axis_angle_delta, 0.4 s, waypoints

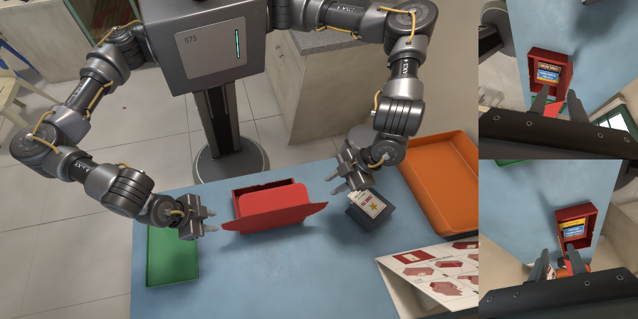R 593 -159 1017, 6 49 -87, -99 12 0, 34. L 607 214 1025, -5 -41 -91, 99 -12 0, 35. Base. Camera 810 -104 1717, -48 10 -87, 31 95 -6

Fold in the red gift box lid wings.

right position: 0.0 0.0 0.0; rotation: 0.64 0.66 0.39 0.1
left position: 3.2 0.7 -0.8; rotation: -1.00 0.05 0.00 5.4
base: 0.0 0.0 0.0
